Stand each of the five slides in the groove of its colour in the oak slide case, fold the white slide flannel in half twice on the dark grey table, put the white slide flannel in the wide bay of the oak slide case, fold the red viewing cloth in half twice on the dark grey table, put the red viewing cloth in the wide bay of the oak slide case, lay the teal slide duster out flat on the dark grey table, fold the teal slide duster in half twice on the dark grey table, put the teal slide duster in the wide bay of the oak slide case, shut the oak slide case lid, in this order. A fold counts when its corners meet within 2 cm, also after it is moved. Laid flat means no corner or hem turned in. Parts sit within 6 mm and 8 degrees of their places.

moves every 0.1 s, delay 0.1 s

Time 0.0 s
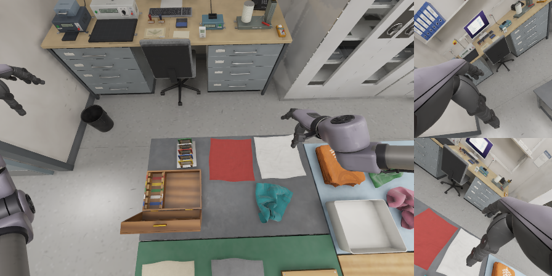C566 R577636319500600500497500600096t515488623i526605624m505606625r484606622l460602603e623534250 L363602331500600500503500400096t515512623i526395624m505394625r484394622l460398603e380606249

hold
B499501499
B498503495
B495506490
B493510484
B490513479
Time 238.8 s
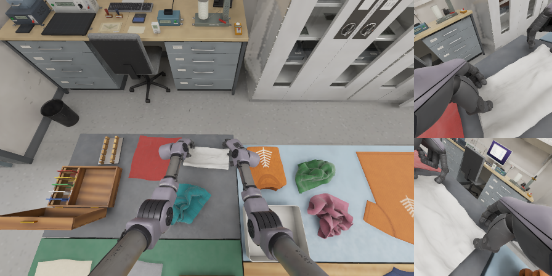C565 R529729335481598509463485592039t515520625i523574625m505574626r489540566l473537559e547646239 L475728332527595486479491403040t515481624i523426625m505425626r489460567l473462559e459640246

L496502498
Rt498497500 L496501498
L496502498m500499500
L496502498m500501500
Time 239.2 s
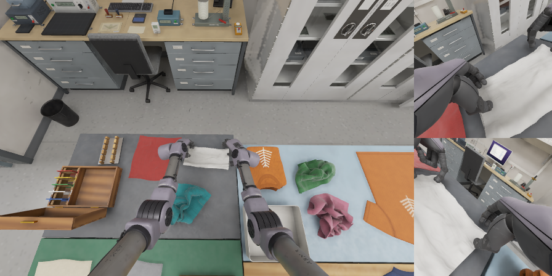C565 R529729335481598509463485592039t515520624i523574625m505574626r489540566l473537559e547646239 L474728332527595486479491403040t515481624i523426625m505425626r489460567l473462559e459640246

hold
Rt498497501
hold
hold
Rt498496500 L498499499
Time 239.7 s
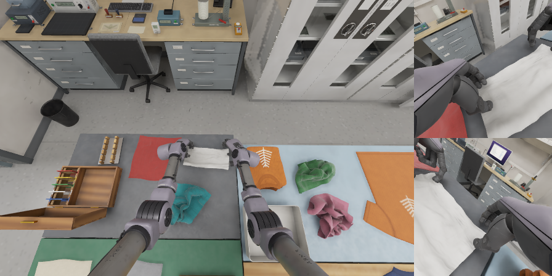C565 R529728335481598509463484592039t515520625i523574625m505574626r489540566l473537559e547646239 L473728332527595486479491403040t515481624i523426625m505426625r489460567l473462559e458640246

L498497499m500499500
L499496500
L500496500
R500498498 L497494497
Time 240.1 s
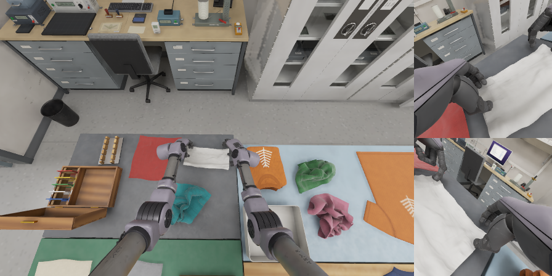C565 R529728335481598509463484592040t514520624i523574625m505574626r489540566l473537559e547646239 L473727332527595486479491403040t515481624i523426625m505425625r489460567l473462559e458641245

R501494498t499497500 L493492495502500500500m500501500
R503491497498500500500t500499500 L490490493503500499500
R506489496497500499500t501502500 L489489492503500499500
R509487494496500498500 L489489492503500499500
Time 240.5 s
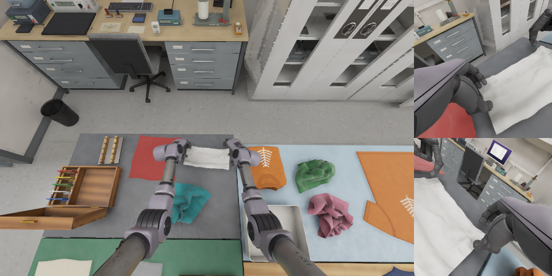C565 R530726334482598508463486592042t513517625i523574625m505574626r489540566l473537559e547647237 L470724330527596488479493402040t515481624i523426625m505426625r489460567l473462559e458644239

R511485493495500498500t501502500 L489489491503500499500
R511484494494500498500 L489490493503500499500
R510485494494499498500 L491492495
R508487494495499498500 L495496497501500500500
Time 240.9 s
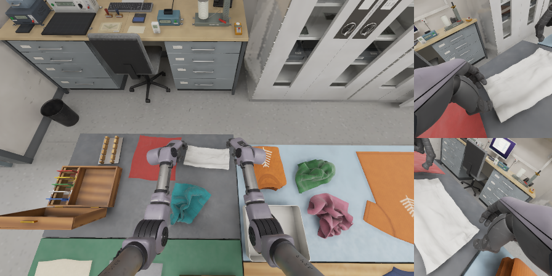C565 R535719331485599500462494592040t515519625i523574625m505574626r489540566l473537559e548648233 L465719326528596493479499402040t515481624i523426625m505426625r489460567l473462559e456647231

R508489495496500498500 L499499499
R505493497
hold
R500500500499500500500
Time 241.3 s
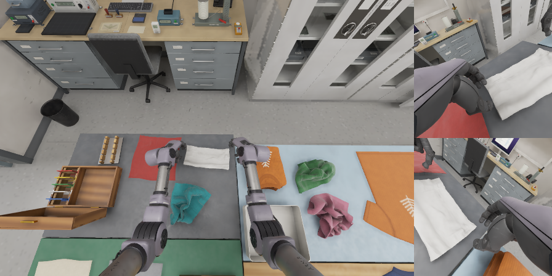C565 R537715329487599495462499593040t515519625i523574625m505574626r489540566l473537559e549649232 L464718326528596493479499402040t515481624i523426625m505426625r489460567l473462559e455648230

hold
hold
B501501500
B505506500
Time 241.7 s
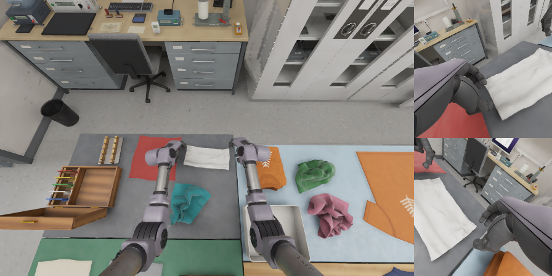C565 R538715329487599495462500593040t515519625i523574625m505574626r489540566l473537559e549649232 L464718326528596493479499402040t515481624i523426625m505426625r489460567l473462559e455648230

B513517499
B522529498
B530539497
R497500502 B534545497
